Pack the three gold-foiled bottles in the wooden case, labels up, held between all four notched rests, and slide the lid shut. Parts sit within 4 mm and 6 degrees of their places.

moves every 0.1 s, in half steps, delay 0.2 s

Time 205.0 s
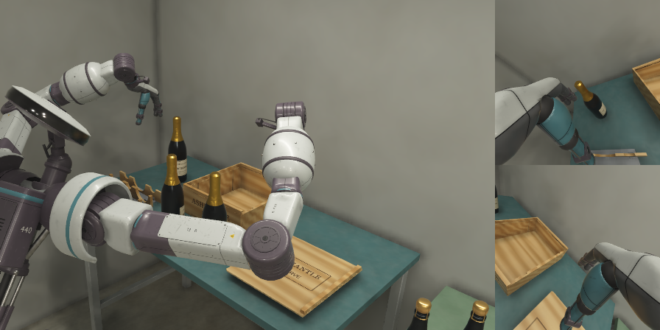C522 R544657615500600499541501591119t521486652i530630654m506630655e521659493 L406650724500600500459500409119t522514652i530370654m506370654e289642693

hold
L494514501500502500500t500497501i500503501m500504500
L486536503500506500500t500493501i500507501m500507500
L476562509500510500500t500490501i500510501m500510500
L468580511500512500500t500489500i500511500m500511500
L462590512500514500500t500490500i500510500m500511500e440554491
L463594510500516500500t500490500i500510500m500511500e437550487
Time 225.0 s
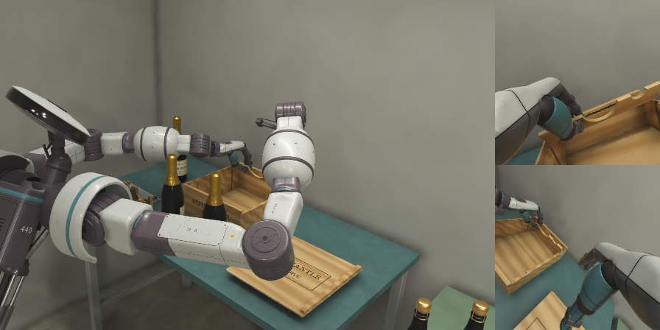C522 R544657615500600499541501591119t521486652i530630654m506630655e521659493 L509698712548585520443548434002t522455653i530432654m506432654e351671691

L496504502501498503500
L496504502
L499504502
L499506502
L499508502
L498508499e497496501
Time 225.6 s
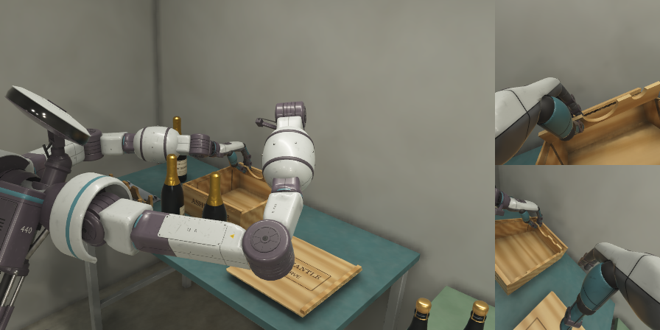C522 R544657615500600499541501591119t521486652i530630654m506630655e521659493 L508699713547586521443548433002t522455653i530432654m506432654e351671691

L498506499e497496501
L498506496
L498508496499500502500
hold
L498506499495500504500
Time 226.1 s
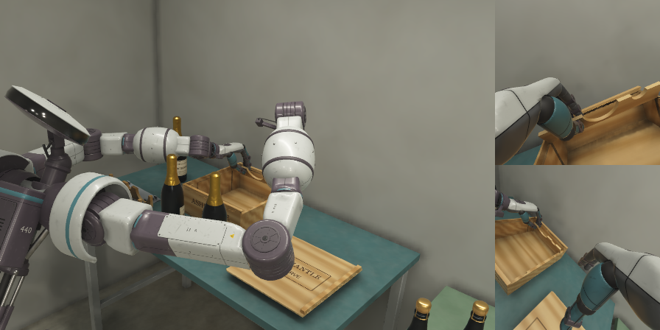C522 R544657615500600499541500591119t521486652i530630654m506630655e521658493 L507700713547586521443548433002t522455653i530432654m506432654e350671691

L502504504489500510500
L507502507484500514500
L510500511480500518500
L510502511477500521500t503482494i499511496
L513504513476500523500e547466482
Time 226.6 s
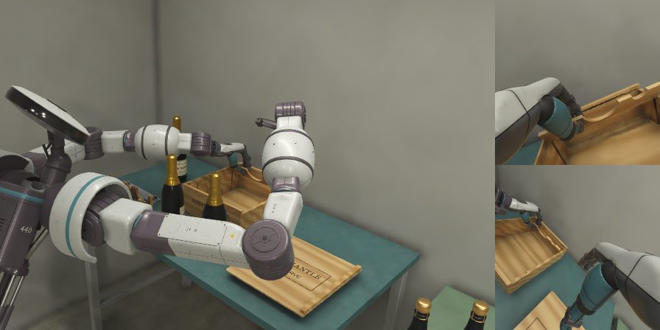C522 R544657615500600499541500591119t521486652i530630654m506630655e521658493 L507701713542589515440540431002t521455653i530433654m506432654e352668690

L515506514476500523500e551472478
L513508513477500521500e552482476
L511506512480500518500e548488476
L506498506486500510500
L502496501
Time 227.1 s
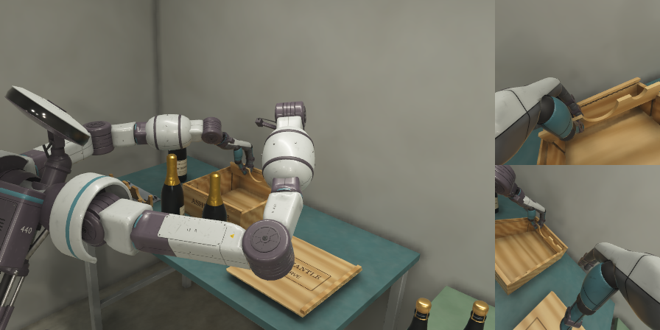C522 R544657615500600499541501591119t521486652i530630654m506630655e521658493 L510702715524597496435513425002t522455653i530432655m506432654e364661685

hold
hold
L501508503501500498500t503483494i499511496m501505498
L501516503502500497500t502486496i499509497
L498528503t502488496i499507497m500504499
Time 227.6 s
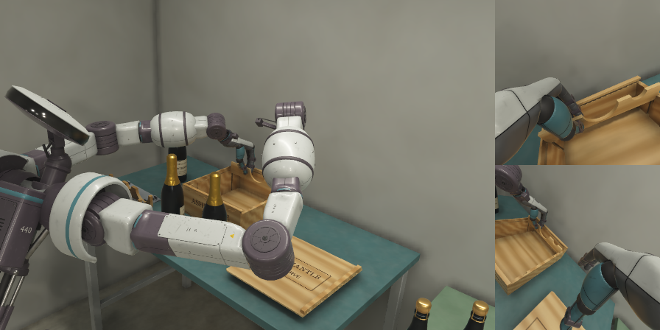C522 R544657615500600499541501591119t521486652i530630654m506630655e521658493 L510702715519598490434505425002t522455653i530432655m506432654e368660683

L498536503502500497500t502490497i500506498m500503499
L496544502507498493500t502491497
L497548501512496489500i500505499
L496550500516494486500t502492498m500502499e473528514
L497548498515496488500i500504498e479526511
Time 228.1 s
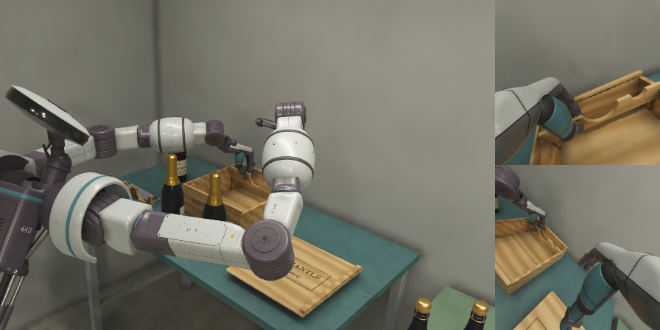C522 R544657615500600499541500591119t521486652i530630654m506630655e521659493 L510709716523597493435510425003t522456653i529432655m506432655e365665685

L498544499508498491500t501492498e484526507
L499540502i500504498
L501532503
L501526503
L501520503t500493498
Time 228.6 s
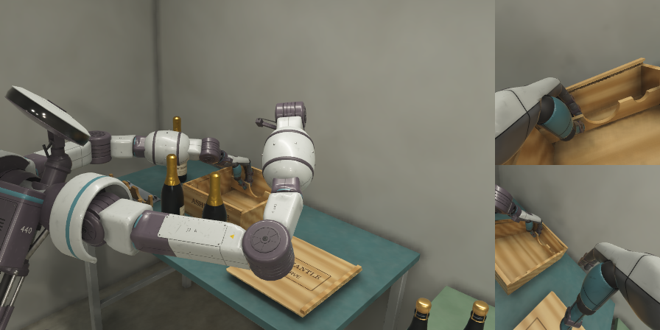C522 R544657615500600499541500591119t521486652i530630654m506630655e521659493 L510721716531595502438522424004t523456653i530432654m506431655e360672687

L501514503498500499500t500495498i500503499m500502499
Lt500498500i500501500m500501500
Lt500501500i500499500m500499500
hold
Li500499500m500498500
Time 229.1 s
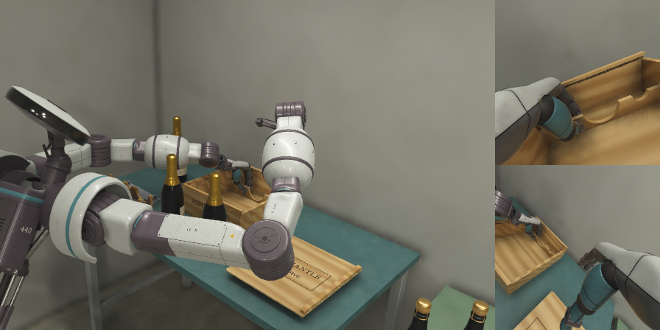C522 R544657615500600499541500591119t521486652i530630654m506630655e521659493 L510725716532595501438522424005t523457653i530432655m506431655e360675687

Lt500501500i500498500
Lt500502500i500496500m500496500
Lt500504500i500496500m500496500
hold
Lt500501500i500498500m500498500
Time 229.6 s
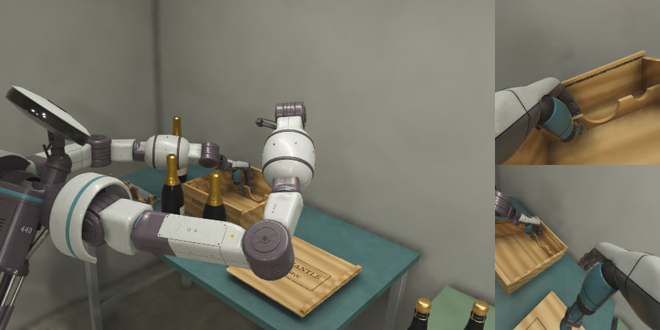C522 R544657615500600499541501591119t521486652i530630654m506630655e521659493 L510725716531595501438521424010t523459653i530429655m506429655e360675687

Lt500499500m500497500
Lt500498500i500499500
hold
L499500502
Lm500497501
L499498502
L500486500
L502468501
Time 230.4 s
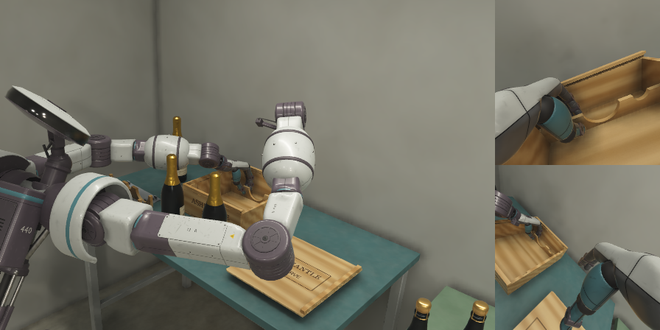C522 R544657615500600499541500591119t521486652i530630654m506630655e521659493 L510725716532595501438522424014t522460653i530426655m506426654e360675687

L502438501e499462502
L500410500e501446503
L500388500e502438501
L497386498t500501500i500498500m500497500e500438500
L482392498t499504500i500494500m500496500e485442505
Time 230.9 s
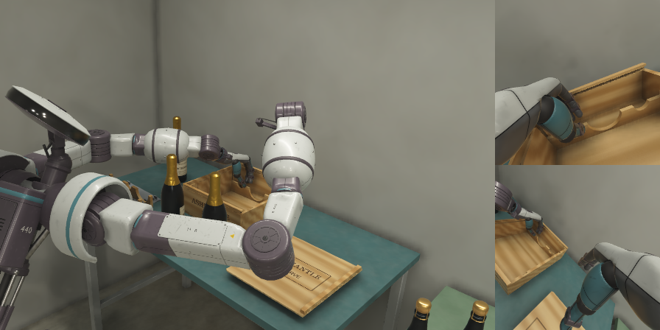C522 R544657615500600499541501591119t521486652i530630654m506630655e521658493 L510714716532595502439522424015t522460653i530426655m506424655e360669687

L458408500500500504500m500497499e465448511
L425446500499500506500e434468523
L400486502500502507500e411484530
L386514502499502509500e394498531
L385518504499502509500e394500526
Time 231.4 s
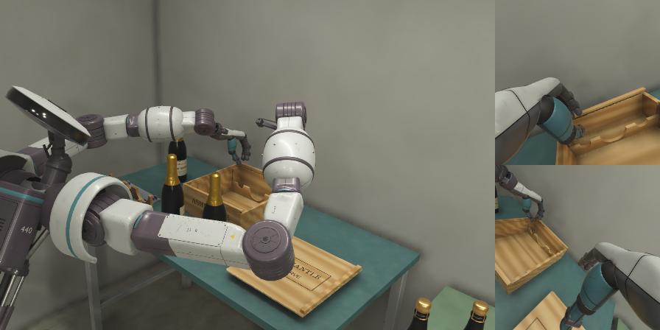C522 R544657615500600499541500591119t521486652i530630654m506630655e521659493 L501690716530595502438521424023t522464653i530420655m506420654e353655690

L386522502498502511500e397502521
L387520500498502511500e396500516
L385520499498502511500e399498511
L384520501498502511500e397502507
L384522501496502510500e397504502
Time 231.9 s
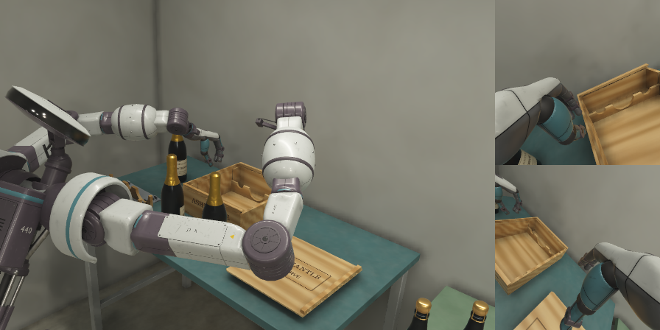C522 R544657615500600500541500591119t521486652i530630654m506630655e521659493 L472694717523597502436517425024t522464653i530420655m506420654e326655696

L386522502496500510500e398504498
L386520502498500511500e401498493
L385522499498502511500e403504489
L385520499499502509500e399506485
L386520502499502509500e399506480
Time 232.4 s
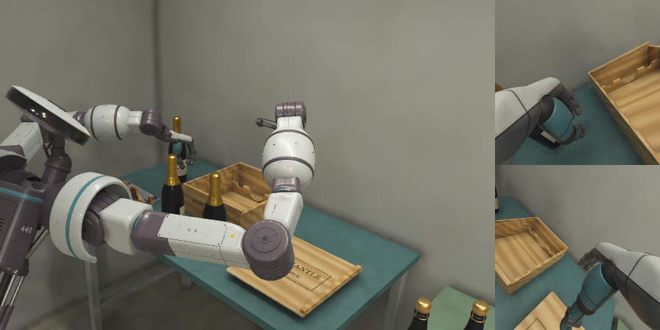C522 R544657615500600500541500591119t521486652i530630654m506630655e521659493 L442699717516599501435512425024t522464653i530420655m506420654e299656696

L386520502498502511500e403498475
L384522501498502511500
L387520500498500511500
L386522502498500511500
L386520502498502511500e406504458
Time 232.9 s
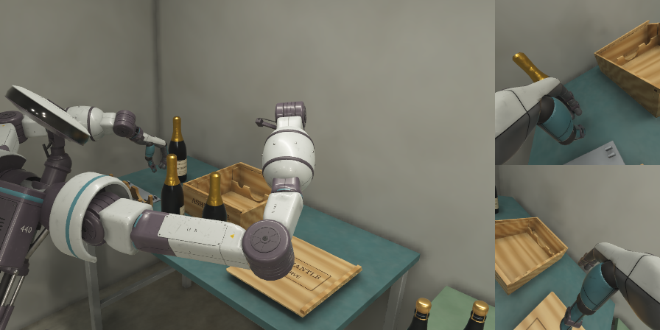C522 R544657615500600500541500591119t521486652i530630654m506630655e521659493 L412703717509600501433507426024t522464653i530420655m506420654e273657691

L387520500499502509500e411502454
L404516499499500506500e423502457
L427512500499500506500
L460508501
hold
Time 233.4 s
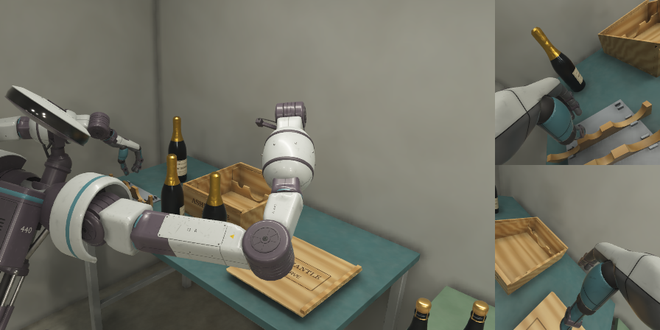C522 R544657615500600500541500591119t521486652i530630654m506630655e521659493 L383708717502600501432502427024t522464653i530420655m506420654e250659680

hold
hold
L502512501
L501526503499502502500
L501542503
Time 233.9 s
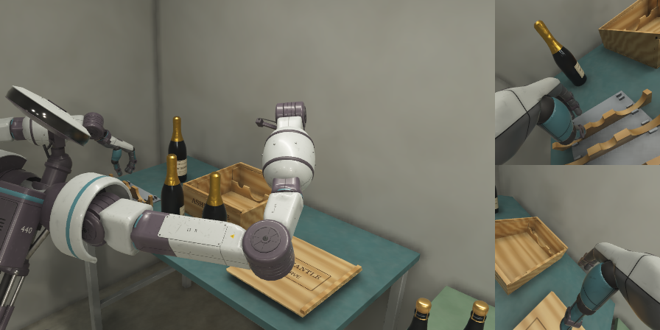C522 R544657615500600499541501591119t521486652i530630654m506630655e521659493 L378709717500600500432500427024t522464653i530420655m506420654e246659677

L501548503
L502546501
L500536500500500500500e500504500
L500528500e500502500
L500518500
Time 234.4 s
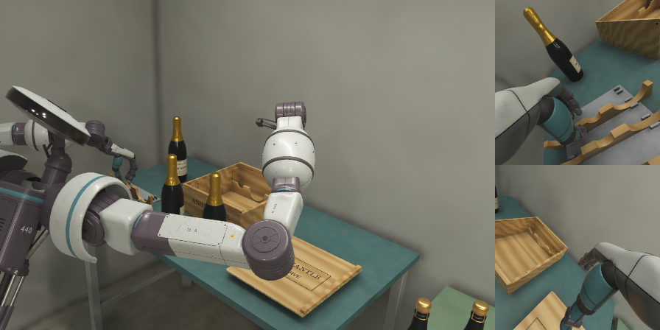C522 R544657615500600499541501591119t521486652i530630654m506630655e521659493 L378719717499600500431499427024t522464653i530420655m506420654e246663678

L500512500
hold
L500500500
hold
Lt500497500i500502500m500501500
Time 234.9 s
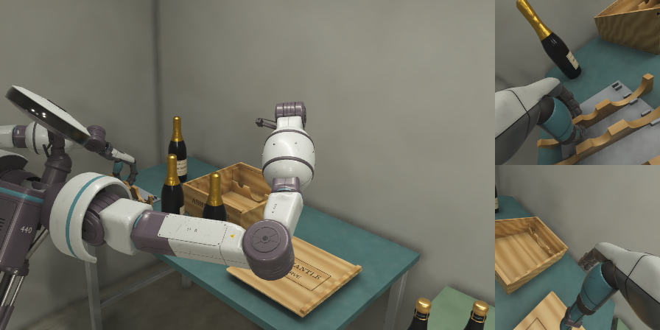C522 R544657615500600499541501591119t521486652i530630654m506630655e521659493 L378723717499600500431499427024t522464653i530420655m506420654e246664678

Lt500494500i500505500m500504500
Lt500494500
Lt500495500i500505500m500505500
Lt500495500i500505500m500505500
Lt500495500i500505500
Lt499500500i500503500m500505500
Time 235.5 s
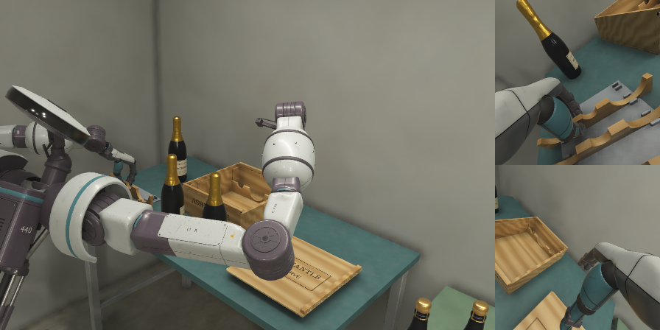C522 R544657615500600499541501591119t521486652i530630654m506630655e521658493 L378723717499600500431499427012t522458653i530425655m506425654e246664678

Lt500494498i500503499m500501499
Lt501485495i500508497m500503498
Lt502476491i500513495m500505497
Lt502476491i500515494m500507497
L500492500m500508497
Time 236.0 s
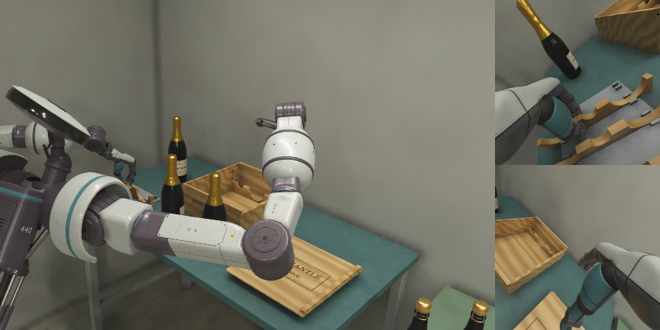C522 R544657615500600499541501591119t521486652i530630654m506630655e521658493 L378723717499600500431499427008t522456653i530428655m506427654e246664678

L500482500i499516494
L500462500i499515494
L500446500
L500428500
L500420500e506470501
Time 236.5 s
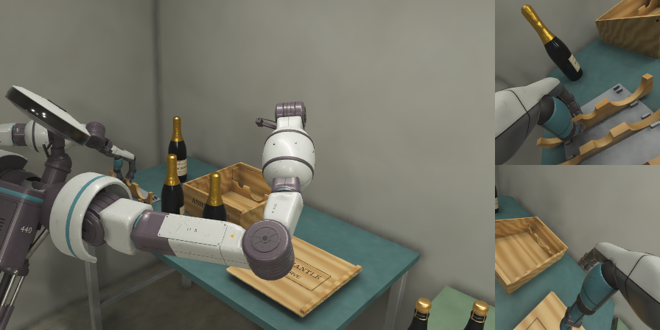C522 R544657615500600499541501591119t521486652i530630654m506630655e521658493 L378718717499600500431499427007t522455653i530428655m505427654e246663678

L500428500e504466500
L501444498
L500470500
L500490500
hold
